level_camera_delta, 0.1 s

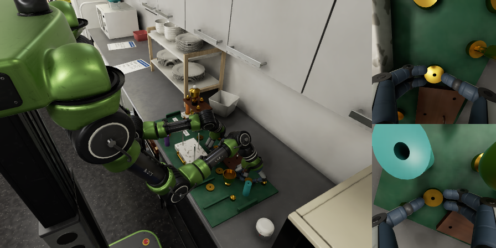R 282 839 640, 2 100 -2, -89 3 46, 32, tips 0 -26 130, 12 24 130, -12 24 130. L 157 839 853, 2 100 2, 84 -3 54, 24, tips 0 21 130, 12 -20 131, -12 -20 131. Base. Camera 1856, 0 62 78, 100 1 0

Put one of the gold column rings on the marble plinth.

R500500500500500500501t500500499i500500500m500500500 L499472499500500500485t500494497i500504498m500504498 B500500500
